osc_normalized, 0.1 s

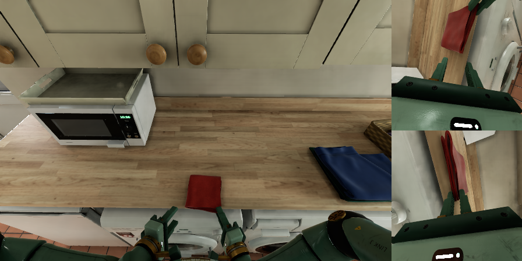R 308 -89 926, 93 30 -21, 22 0 98, 14. L 275 76 977, 75 -38 -53, -58 0 -82, 43. Base. Head 0 46. Camera 99 0 1583, 70 0 -72, 0 -100 0

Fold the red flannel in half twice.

[-0.003, -0.002, 0.000, 0.000, 0.000, 0.000, 0.80, 0.000, 0.000, 0.000, 0.000, 0.000, 0.000, 0.22, 0.000, 0.000, 0.000, 0.000, 0.000]
